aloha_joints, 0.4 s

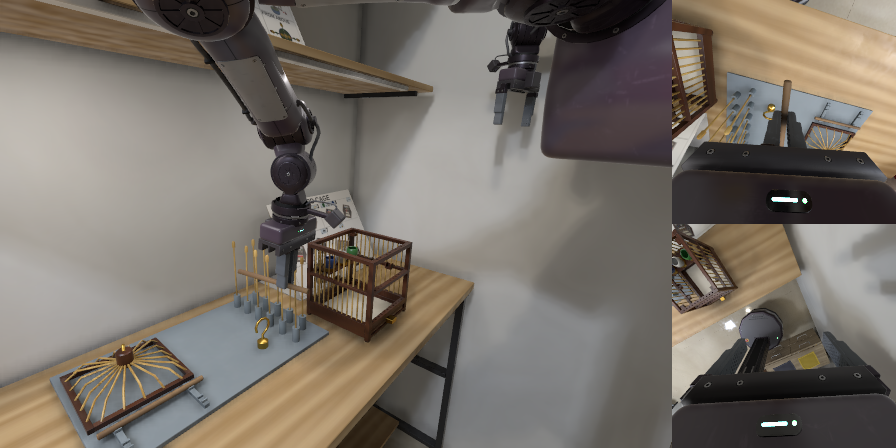R joints -17 139 23 111 -68 42 138, 439 -312 528, 0 0 -100, 0 -100 0, 110. L joints 81 65 -108 105 -63 -16 -22, 430 327 212, 8 5 -100, -51 86 0, 9. Torso joints 944. Base. Camera -112 544 487, 83 -50 -27, -51 -86 4
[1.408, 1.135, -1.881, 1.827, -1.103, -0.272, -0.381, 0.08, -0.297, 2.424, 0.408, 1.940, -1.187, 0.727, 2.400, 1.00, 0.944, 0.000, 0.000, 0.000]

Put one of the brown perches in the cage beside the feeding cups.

[1.438, 1.051, -1.868, 1.847, -1.132, -0.261, -0.583, 0.05, -0.297, 2.423, 0.408, 1.940, -1.187, 0.727, 2.400, 1.00, 0.944, 0.000, 0.000, 0.000]
